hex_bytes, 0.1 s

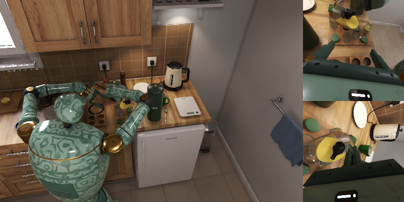R -153 1049 1235, 44 67 60, 40 -74 53, 3. L -332 1080 1187, 78 62 -6, -3 -5 -100, 110. Base. Camera 1215, 2 67 74, 100 -2 0

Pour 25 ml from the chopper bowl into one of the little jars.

800800800800800800FFF800800800800800800012800800800
